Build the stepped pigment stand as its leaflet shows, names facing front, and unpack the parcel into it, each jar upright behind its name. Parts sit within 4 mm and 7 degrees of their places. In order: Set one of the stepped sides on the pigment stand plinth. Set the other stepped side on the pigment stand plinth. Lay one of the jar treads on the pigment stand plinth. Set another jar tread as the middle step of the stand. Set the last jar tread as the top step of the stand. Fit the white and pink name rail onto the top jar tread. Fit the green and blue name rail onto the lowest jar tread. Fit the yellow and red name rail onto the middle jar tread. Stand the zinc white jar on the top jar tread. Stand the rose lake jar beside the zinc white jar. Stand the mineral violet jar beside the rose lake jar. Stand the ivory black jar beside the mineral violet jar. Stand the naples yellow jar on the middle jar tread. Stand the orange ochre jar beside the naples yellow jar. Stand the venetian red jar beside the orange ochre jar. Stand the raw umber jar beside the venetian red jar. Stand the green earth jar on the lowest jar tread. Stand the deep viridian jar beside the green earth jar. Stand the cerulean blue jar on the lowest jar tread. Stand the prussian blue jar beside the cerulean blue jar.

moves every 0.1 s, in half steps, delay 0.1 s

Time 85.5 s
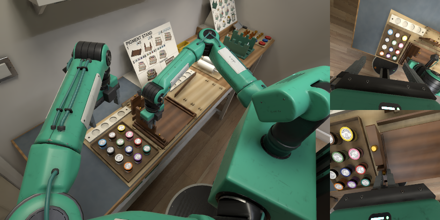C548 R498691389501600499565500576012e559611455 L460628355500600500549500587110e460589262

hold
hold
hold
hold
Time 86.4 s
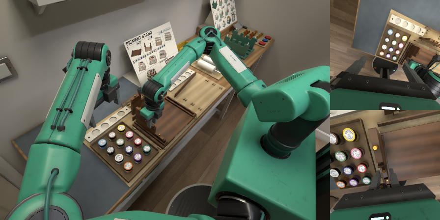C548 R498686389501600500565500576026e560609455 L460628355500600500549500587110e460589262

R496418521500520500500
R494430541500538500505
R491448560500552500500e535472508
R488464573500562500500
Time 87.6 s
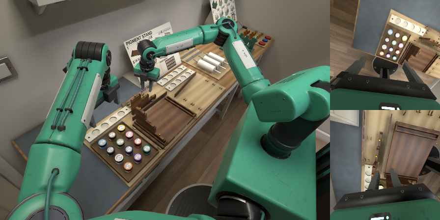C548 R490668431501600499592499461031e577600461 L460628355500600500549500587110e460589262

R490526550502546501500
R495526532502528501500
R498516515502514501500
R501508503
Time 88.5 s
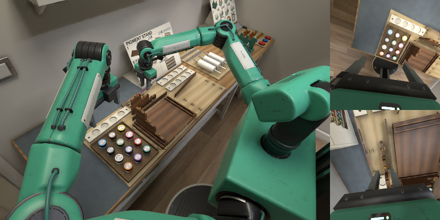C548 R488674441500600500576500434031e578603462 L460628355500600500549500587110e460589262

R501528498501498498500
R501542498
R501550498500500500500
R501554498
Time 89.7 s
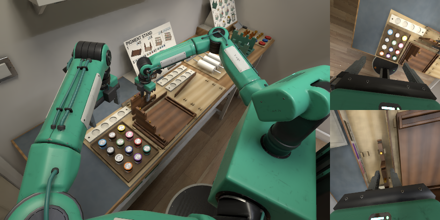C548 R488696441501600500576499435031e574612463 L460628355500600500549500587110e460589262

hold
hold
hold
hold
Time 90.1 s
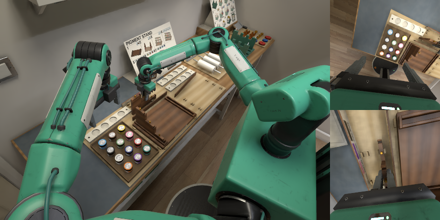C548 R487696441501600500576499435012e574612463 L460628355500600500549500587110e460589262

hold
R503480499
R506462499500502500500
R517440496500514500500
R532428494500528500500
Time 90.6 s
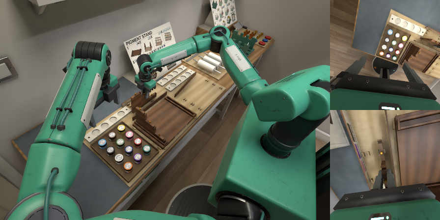C548 R488691441501600500575499433012e575611463 L460628355500600500549500587110e460589262

R555436491500546500500e551464505
R572454490500560500500e563470508
R581472491500568500500e568482511
R583484490500572500500e570492512
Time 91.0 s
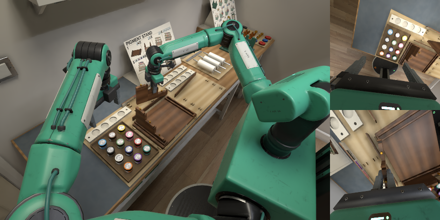C548 R503678439501600500538500407012e591603465 L460628355500600500549500587110e460589262

R583494490500572500500e569496510
R583500490500572500500
R583506490498572499500e570524512
R583510490498572499500e572540513
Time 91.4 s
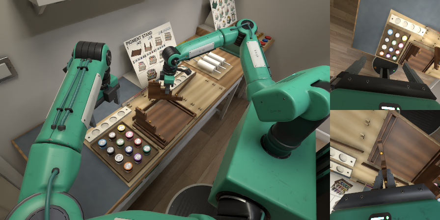C548 R519678438500600501490501401012e603602467 L460628355500600500549500587110e460589262

R581518491501570498500
R573524491501564498500e561540507
R555526491500548500500e548542506
R535526493500532500500e530532504
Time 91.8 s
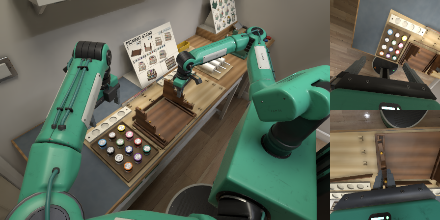C548 R536683437501600500443501418012e620611470 L460628355500600500549500587110e460589262

R517518496500516500500
R506508499
R501502498
hold
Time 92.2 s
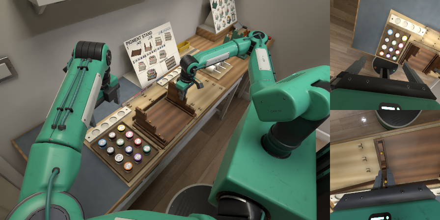C548 R539686436501600500435501424012e624616470 L460628355500600500549500587110e460589262

hold
hold
R500500500
R499504502
R501506503
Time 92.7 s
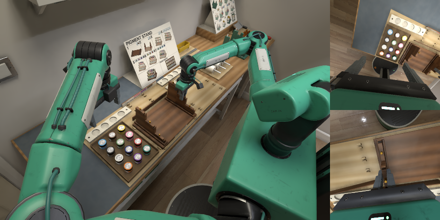C548 R539687437501600500435501424012e624616470 L460628355500600500549500587110e460589262

R502506501
hold
R498502499
R498502496
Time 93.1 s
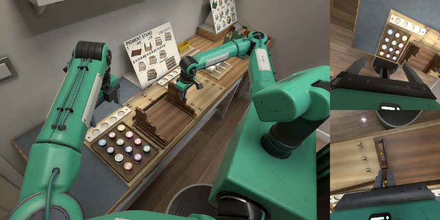C548 R539688437501600500435501424012e624617470 L460628355500600500549500587110e460589262

R497502493
R500502493
R502502492
R505498496500502500500
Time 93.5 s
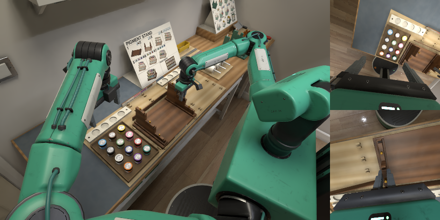C548 R539689437501600500435501424012e623617470 L460628355500600500549500587110e460589262

R506496499
R503498499500500500500 L502498497
R501500498
R499502497
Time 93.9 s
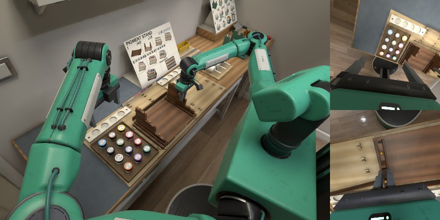C548 R539689437501600500435501424012e624617470 L460628355500600500549500587110e460589262

R499502497
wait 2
R501496498
hold
R501498498
R501502498
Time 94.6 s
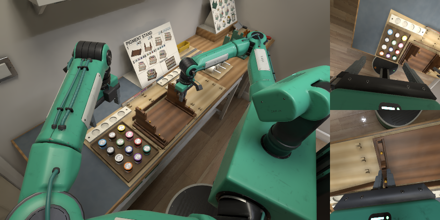C548 R539690437501600500435501424012e623617470 L460628355500600500549500587110e460589262

R501506498
R501504498
R501502498500500500514
hold
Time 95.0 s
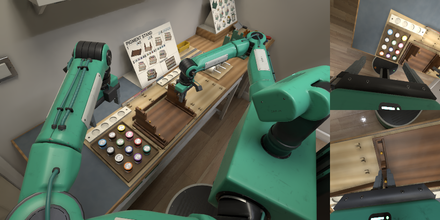C548 R539691437501600500435501424012e623618471 L460628355500600500549500587110e460589262

hold
hold
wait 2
R501482498 L499508506500502500460
R501462498 L494522517500502500460
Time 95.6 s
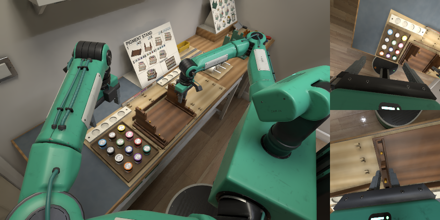C548 R539691437501600500435501424026e624617471 L460628355500600500549500587110e460590263

R505438508 L488546535500504500460
R514420520e526484492 L484566549502504501460
R526418542 L484578556502506501468
R538424561 L482582557502506501500e491538558
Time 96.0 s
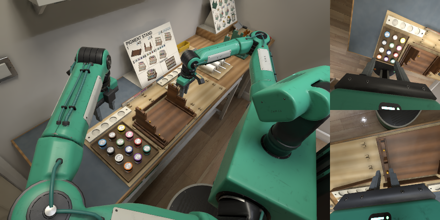C548 R541676441501600500435500424026e631616469 L457640364500600500552500585035e457596272

R545434572 L482584557500506500500e493540561
R547442576 L483582558500506500500e494544560
R546452578 L482584557502506501500e497546559
R543460576 L480586556502506501500e500550561
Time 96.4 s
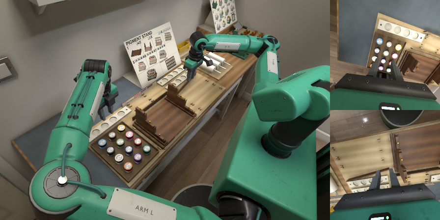C548 R550663457501600499435500424026e643621467 L453659378501600499556500583034e456605285

R534474559 L480586556502506501500e504552563
R525490539 L482586557502506501500e507554565
R515500518 L482584557502506501500e511556566
R504502505503500499500 L481584554502506501500e516556566
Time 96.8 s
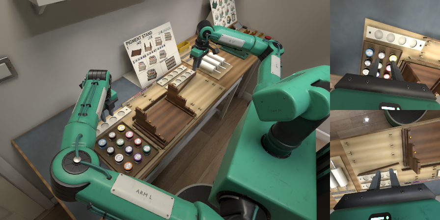C548 R557659469501600499435500424026e647625465 L448679391501600500560500580034e458616299

R499502497 L482584552502506501500
R500502496 L483580551
L489564538502504501500
L493544524
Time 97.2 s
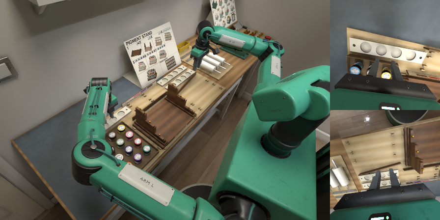C548 R557660469501600500435501424026e647625465 L445697402501600500563500578034e462629312

L495524511
L499510502
L501502498
hold
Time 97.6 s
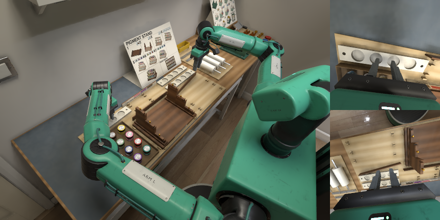C548 R557659469501600500435501424026e647625465 L444702405501600500564499577034e463631314

hold
hold
L499504497
L499510497
L502516497
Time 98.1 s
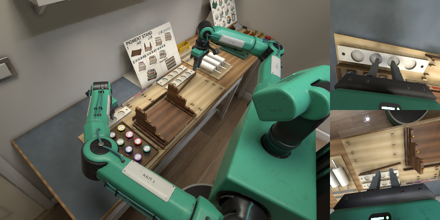C548 R557659469501600500435501424026e647625465 L443703405501600500564499577034e463632314

L502518497
L501514498
L501506498
hold
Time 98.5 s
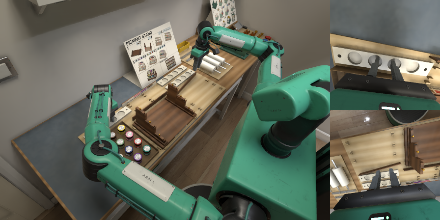C548 R557659469501600500435501424026e647625465 L444707405501600500564499577034e463634315

L500500496500500500466
hold
hold
hold
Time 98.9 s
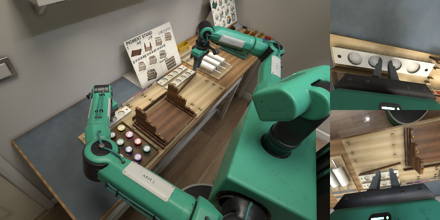C548 R557659469501600500435501424026e647625465 L444707405500600500564500577015e463634315

hold
hold
L499484497e504490505
L499464497e503476502
L501434498
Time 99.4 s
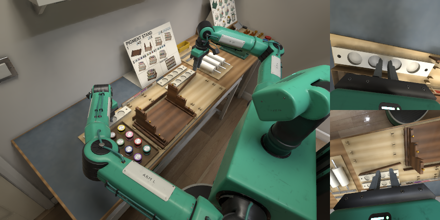C548 R557660469501600500435501424026e647625465 L443705405501600500564500577015e463633315

L507412497
L517402496
L530404497e506446494
L549412497
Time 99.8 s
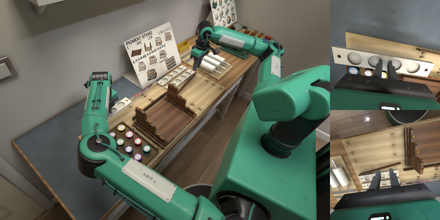C548 R557659469501600500435501424026e647625465 L447684405500600501564499577015e463621312

L566422496
L578436496500502500500
L586444497
L592454495e513464506
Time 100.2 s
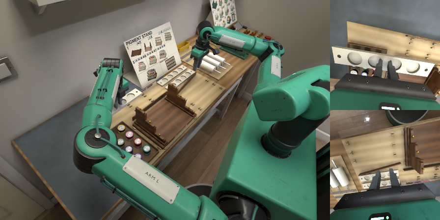C548 R557660469501600500435501424026e647625465 L461671405500600500564500577015e464613311

L596462496e515466509
L599470495e516474512
L601476496e517480518
L601484496e520482521
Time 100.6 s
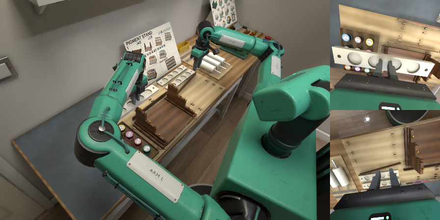C548 R557660469501600500435501424026e647625465 L485663404500600500564500577015e467604312

L603490497500502500500e522484525
L601500496e523490528
L601508496e523496531
L599518495e525502536
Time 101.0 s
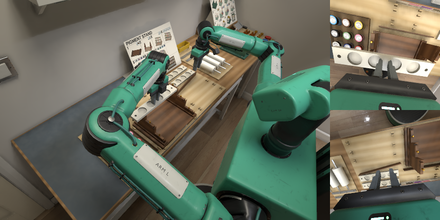C548 R557660469501600500435501424026e647625465 L504663404499600500565500576015e471601316

L596530496501502498500e525506539
L585548496e524516541
L570566496e519528538
L549578497e512538533
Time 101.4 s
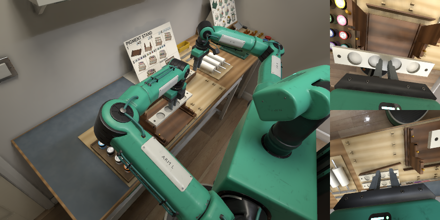C548 R557660469501600500435501424026e647625465 L526674404500600500565500576015e477604325

L525582497e508542529
L509570496500500500500
L503550495
L500526496
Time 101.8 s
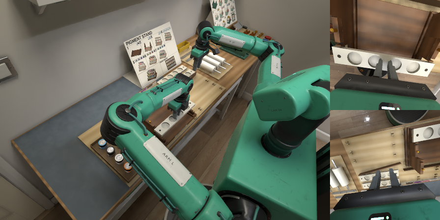C548 R557660469501600500435501424026e647625466 L529689404500600500565500576015e478610329

L501510498
L501502498
L499500497
hold
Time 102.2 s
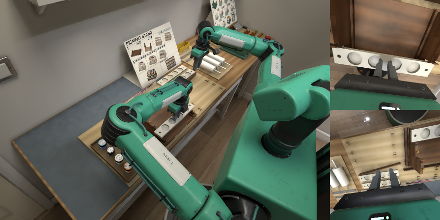C548 R557659469501600500435501424026e647625465 L530691404500600500565500576015e477612330

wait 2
L501500498
L501502498
L501504498
L501504498
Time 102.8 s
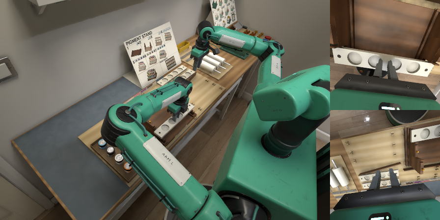C548 R557659469501600500435501424026e647625465 L529692404500600500565500576015e477613330

L501506498
L501508498
hold
hold
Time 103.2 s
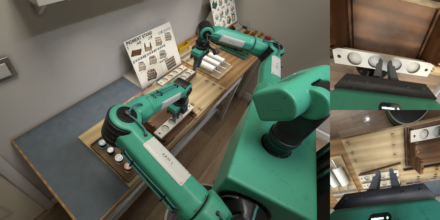C548 R557660469501600500435501424026e647625465 L529694404500600500565500576015e477614330

hold
L502502497
L502506497
L499506497
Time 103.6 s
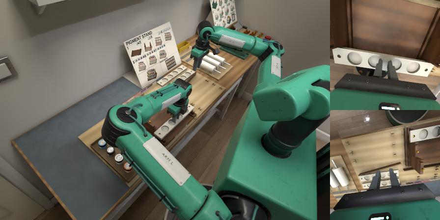C548 R557659469501600500435501424026e647625465 L530695404500600500565500576015e477614330

L499504497500500500515
hold
hold
hold
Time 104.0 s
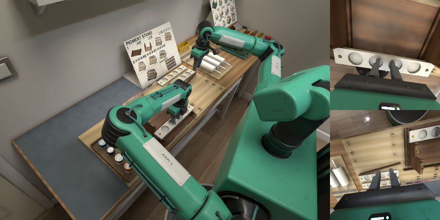C548 R557659469501600500435501424026e647625465 L529695404500600500565500576030e477615330

hold
hold
R498504508500500500508 L499486494
R492516521 L496468488
R484538537 L484448469e484464469
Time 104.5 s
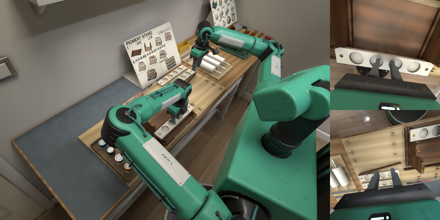C548 R556661472501600500435501424034e646625466 L529692403500600500565500576030e477613329

R480560551 L471436444
R478572559 L463434430
R477578564 L458436423
R476580565 L456442419e461466418
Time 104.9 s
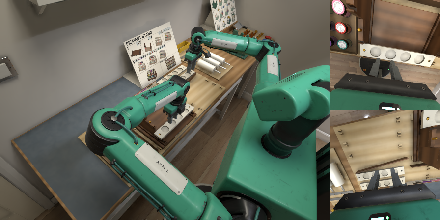C548 R552675483502600499435501424034e643625467 L523680392500600500565500576030e471606319

R477582564 L455448416e464468413
R478580562 L453450415e467476409
R482578557 L452452414e469482406
R486562543 L453454412e473484402
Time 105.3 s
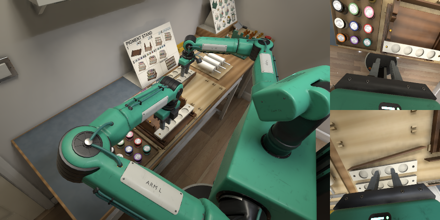C548 R547693497502600499435501424034e635624469 L512669374500600500565500576030e463598299

R489546529 L453458412e477488399
R494526513e483510504 L455462413e482494400
R499510502 L458466420e488498406
L466478437e493502428
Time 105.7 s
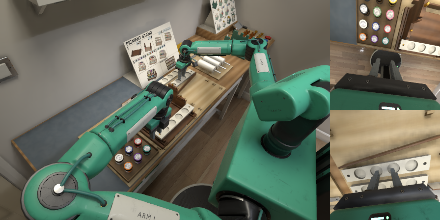C548 R545703503501600500435501424034e629626471 L501659354500600501565500576030e458595271

R501498498 L478490456
L489498477
L497504493
hold
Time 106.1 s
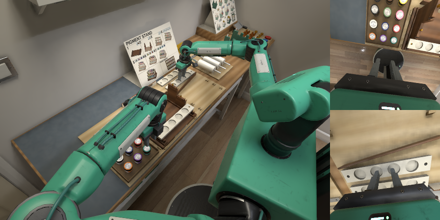C548 R545703503501600500435501424034e629626471 L498658348500600500565500576030e457596264

L501502498
hold
hold
hold
R501504498
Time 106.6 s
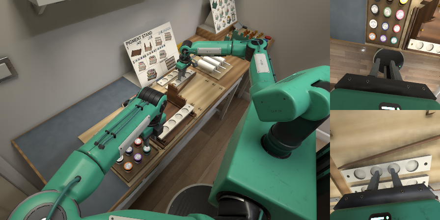C548 R545703503501600500435501424034e629626471 L498659348500600500565500576030e457596264

R499510497
R499516497
R502518497
R502514497
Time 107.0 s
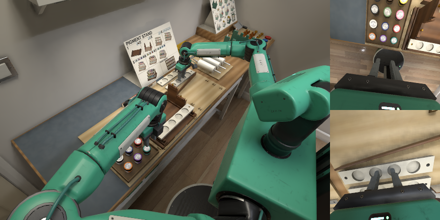C548 R545707503501600500435501424034e629627471 L498659348500600500565500576030e457596264

R501506498
hold
hold
R499496497500500500467
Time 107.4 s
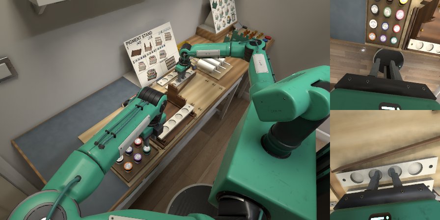C548 R545708503501600500435501424034e628627471 L498659348500600500565500576030e457596264

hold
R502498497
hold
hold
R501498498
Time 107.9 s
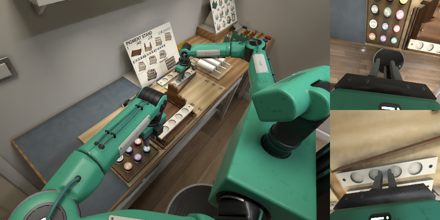C548 R545708503501600500435501424015e628627471 L498659348500600500565500576030e457596264

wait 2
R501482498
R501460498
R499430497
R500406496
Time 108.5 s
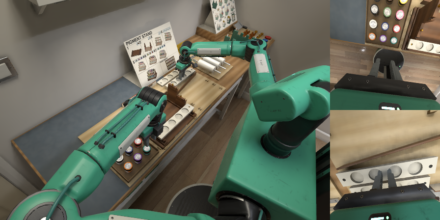C548 R545702503501600500435501424015e629626471 L498659348500600500565500576030e457596264

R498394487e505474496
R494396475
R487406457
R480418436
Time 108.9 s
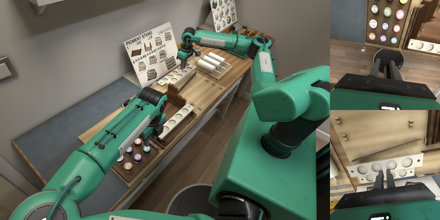C548 R543680499501600500435501424000e632622470 L498659348500600500565500576030e457596264

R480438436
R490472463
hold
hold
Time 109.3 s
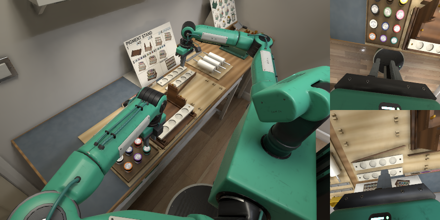C548 R540670489501600500435501424000e631619470 L498659348500600500565500576030e457596264

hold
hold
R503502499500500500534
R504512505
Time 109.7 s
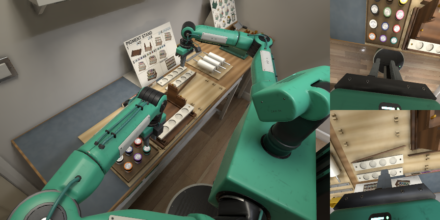C548 R540671490501600500435501424006e631619470 L498659348500600500565500576030e457596264

R508534514
R510554522
R512572526
R512580526
